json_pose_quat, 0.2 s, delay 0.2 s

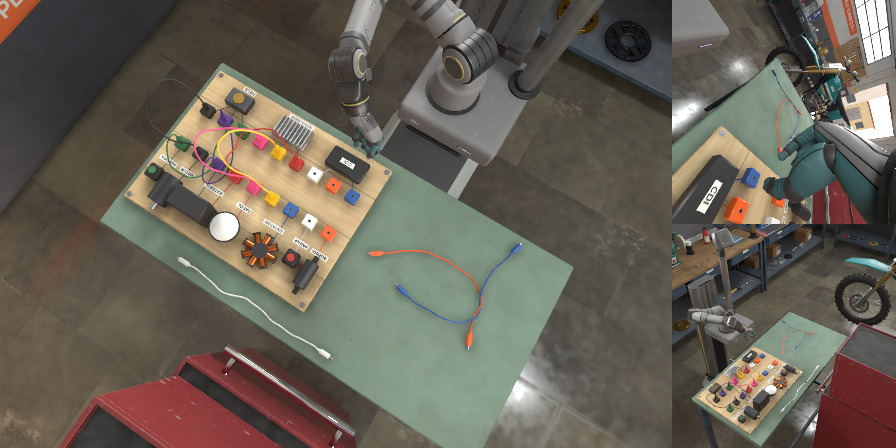R 387 -97 149, 29 -8 -95, 24 97 -1, 16, tips 13 19 104, 13 60 105, 5 36 62. Base. Camera 787 75 1159, -20 -12 -97, -53 85 0
{"arm": {"position": [0.387, -0.097, 0.149], "rotation": [0.149, 0.118, 0.982, -0.021], "gripper": 0.016, "thumb": [0.013, 0.019, 0.104], "index": [0.013, 0.060, 0.105], "middle": [0.005, 0.036, 0.062]}, "base": [0.000, 0.000, 0.000]}

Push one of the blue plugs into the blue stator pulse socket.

{"arm": {"position": [0.377, 0.024, 0.149], "rotation": [0.010, 0.119, 0.993, -0.003], "gripper": 0.017, "index": [0.013, 0.060, 0.106]}}
